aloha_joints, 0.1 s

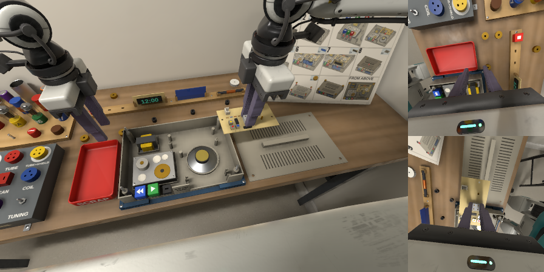R joints 111 44 -106 112 -77 83 -26, 416 -177 120, 0 0 -100, -100 -3 0, 21. L joints 116 39 -122 100 -72 73 -36, 468 207 88, -1 0 -100, 100 2 -1, 44. Torso joints 325. Base. Head -10 55. Camera 141 -12 463, 56 -10 -82, -17 -99 0
[2.021, 0.688, -2.124, 1.746, -1.252, 1.278, -0.634, 0.34, 1.931, 0.762, -1.845, 1.957, -1.341, 1.452, -0.451, 0.16, 0.325, 0.000, 0.000, 0.000, -0.173, 0.961]

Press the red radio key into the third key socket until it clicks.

[1.959, 0.655, -2.121, 1.549, -1.245, 1.288, -0.785, 0.34, 1.930, 0.762, -1.846, 1.957, -1.342, 1.451, -0.452, 0.00, 0.326, 0.000, 0.000, 0.000, -0.173, 0.961]
